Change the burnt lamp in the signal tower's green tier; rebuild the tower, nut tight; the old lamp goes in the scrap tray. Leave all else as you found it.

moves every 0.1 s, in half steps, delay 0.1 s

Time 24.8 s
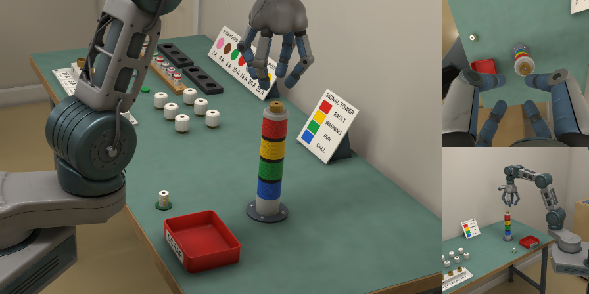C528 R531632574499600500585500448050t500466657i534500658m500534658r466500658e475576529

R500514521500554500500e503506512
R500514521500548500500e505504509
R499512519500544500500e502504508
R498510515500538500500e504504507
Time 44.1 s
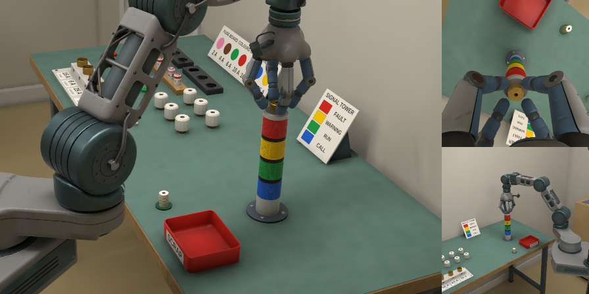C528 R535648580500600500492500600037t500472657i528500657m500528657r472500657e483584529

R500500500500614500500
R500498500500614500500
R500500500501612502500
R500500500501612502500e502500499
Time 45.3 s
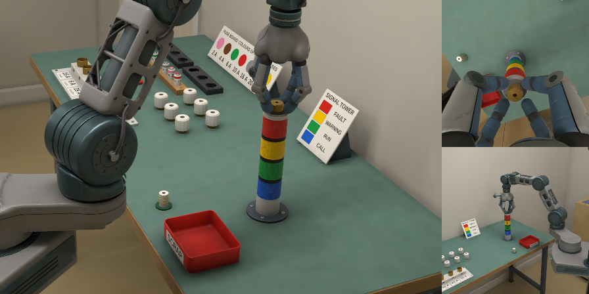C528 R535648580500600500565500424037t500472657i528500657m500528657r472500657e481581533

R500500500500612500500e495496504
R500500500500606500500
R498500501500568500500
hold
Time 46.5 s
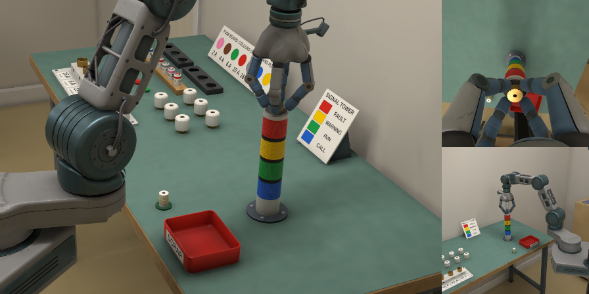C528 R535648580500600500479500402026t500478658i523500657m500523657r477500658e480580534

R500500500500452500500i496500500m500501500r499500499
R500500500500410500500t500499499i496500500m500501500
R500500500500390500500t500506498i495500498m500494497r508500497
R500500500500388500500t500511496i489500494m500486494r515500494
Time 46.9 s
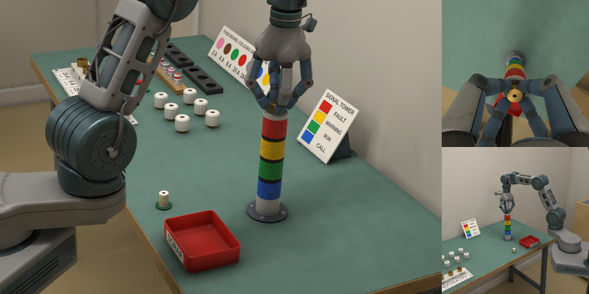C528 R535648580500600500523500403026t500478658i520500658m500523658r476500657e480580534

R498500501500388500500t500515494i484500491m500481491r521500491e507508490
R499498498500386500500i484500491r519500491
R499498498500386500500
R499498498500388500500t500513494
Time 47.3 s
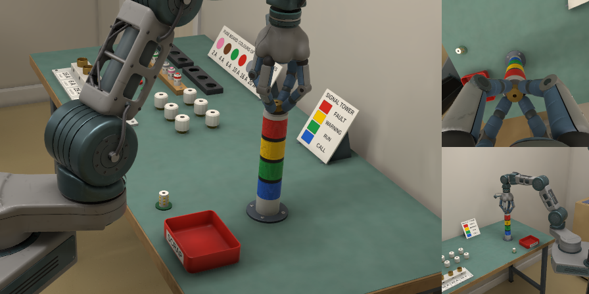C528 R535648581500600500588500452022t500480658i519500657m500521657r478500657e482582532

R501498498500388500500
R501498498500386500500
R501498498500386500500
R503498497500388500500e506508492
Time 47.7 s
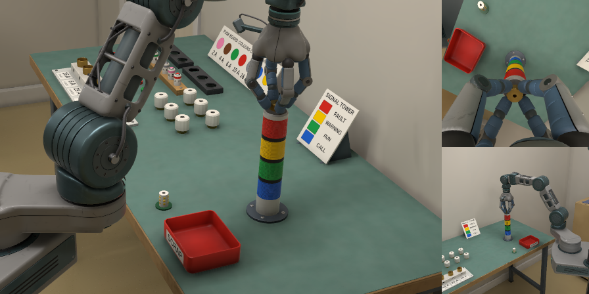C528 R534648581500600500594500533022t500480658i519500657m500521657r478500657e482582531

R503498497500388500500
R504498499502388499500
R504498499502388499500
R504498499500388500500
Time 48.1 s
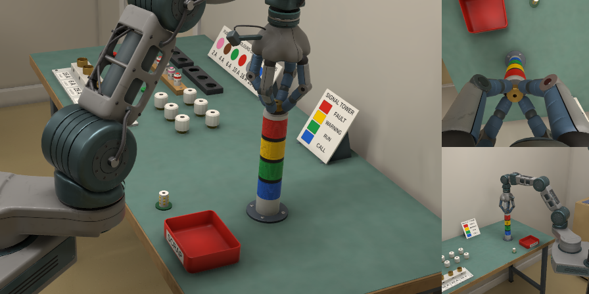C528 R534648581500600500539500592022t500480658i519500657m500521657r478500657e483583530

R504498499500386500500
R504498501500386500500
R504498501502388499500e507510494
R504498501502388499500
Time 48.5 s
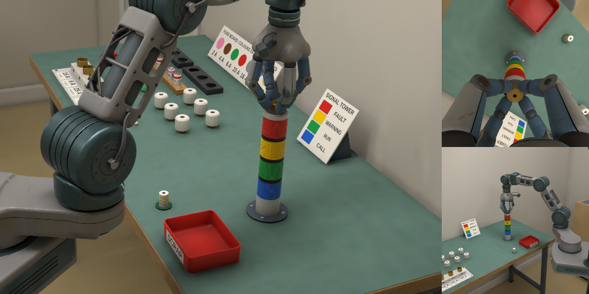C528 R534648580500600500449500586022t500480657i520500657m500521657r478500657e484585529

R504498501502386499500
R504498501499386498500
R502498501501388498500
R502498501502388499500t500509496i487499494m500487494r513500494
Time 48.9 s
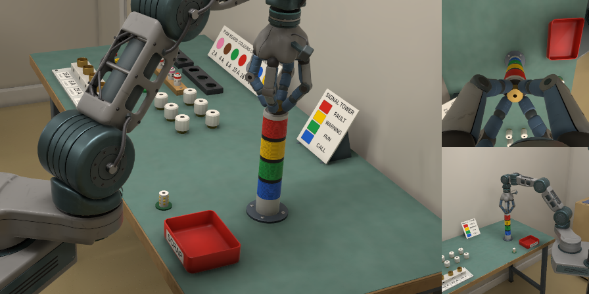C528 R534648580500600500405500530022t500480657i520500657m500521657r478500657e485586529

R502498501500386500500t500503498i496500498m500495498r505500498e506508500
R502498501500394500500t500499500i501500500m500501500r499500500
R501498502500434500500t500497500i503500500m500503500r497500500
R501500502500482500500t500495500i505500500m500505500r495500500
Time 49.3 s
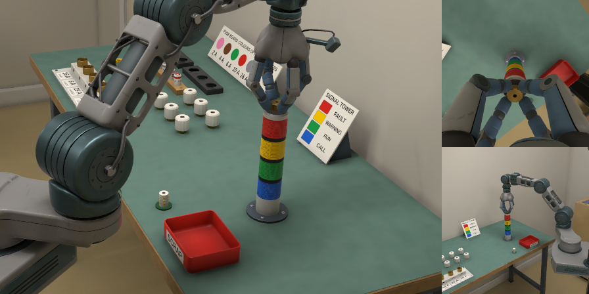C528 R535648580500600500411500455025t500479658i521500657m500523657r476500658e486588528

R501500502500542500500t500493500i507500500m500506500r494500500
R500500500500590500500r497500500
R500500500500610500500t500497500m500502500e496496499
R500500500500612500500i501500500
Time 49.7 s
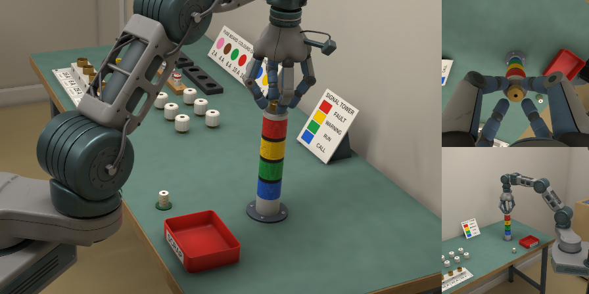C528 R535648580500600500400500492038t500472658i527500657m500529657r472500657e485588528

R500498500500614500500
R500500500500614500500t500501500
R498500501500612500500
R500500500500614500500
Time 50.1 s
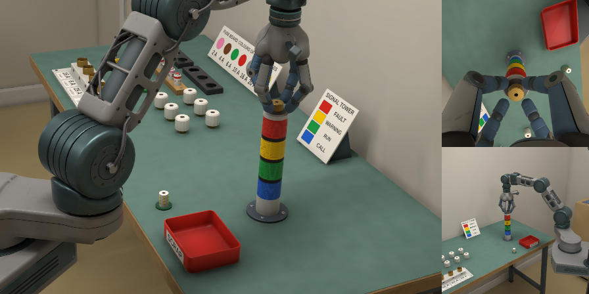C528 R535648580500600500427500569038t500472658i528500657m500529657r472500657e485586528

R500498500500614500500
R500500500500612500500
R500500500500612500500
R500500500500614500500
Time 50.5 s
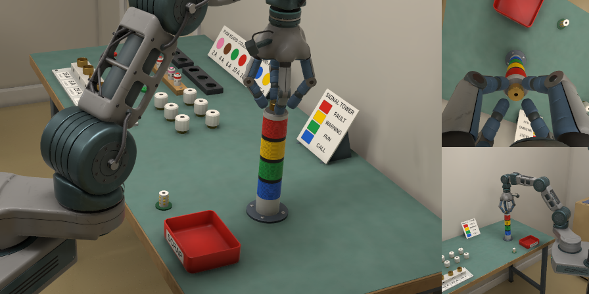C528 R535648580500600500502500600037t500472658i528500657m500529657r472500657e483584529

R500500500500614500500e501502502
R500500500500612500500
R500500500500612500500
R500500500500612500500
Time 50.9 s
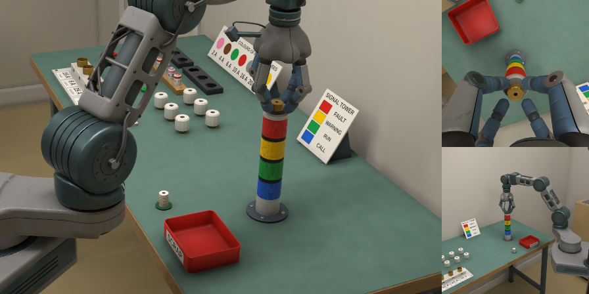C528 R535648580500600500576500565037t500472658i528500657m500529657r472500657e483584530

R499500502500612500500
R500498500500614500500
R500500500500614500500
R500500500502614499500
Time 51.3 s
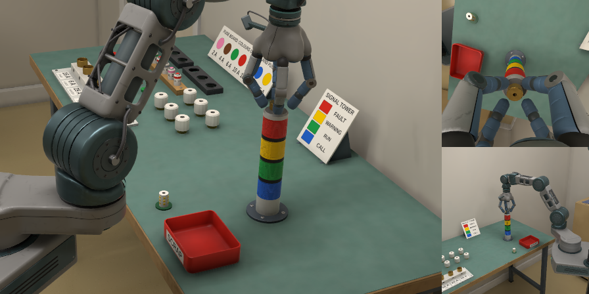C528 R535648581500600499597500477037t500472658i528500657m500529657r472500657e482583532

R500500500502612499500
R499498498500612500500
R500500500500614500500
R500500500500614500500e499498502
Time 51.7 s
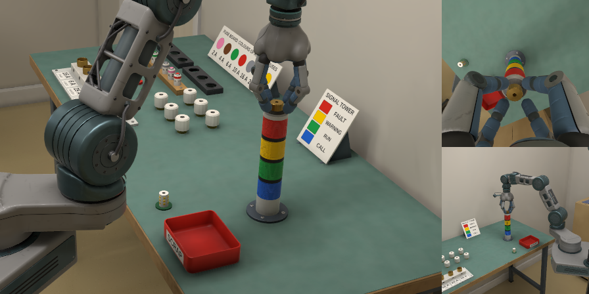C528 R535648580500600500557500418037t500472658i528500657m500529657r472500657e481581532

R500500500500614500500
R500500500500606500500
R499500502500566500500
R500500500500524500500
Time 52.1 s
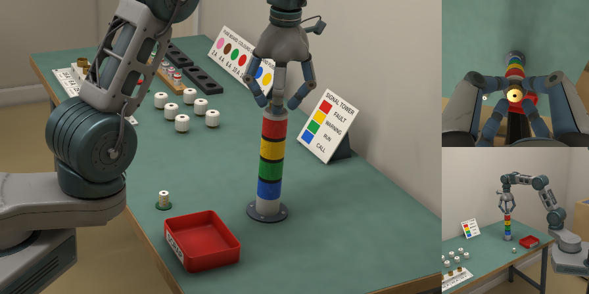C528 R535648581500600500480500402037t500472658i528500657m500529657r472500657e480580533

hold
hold
R497498503t500505500i496500500m500495500r505500500
hold
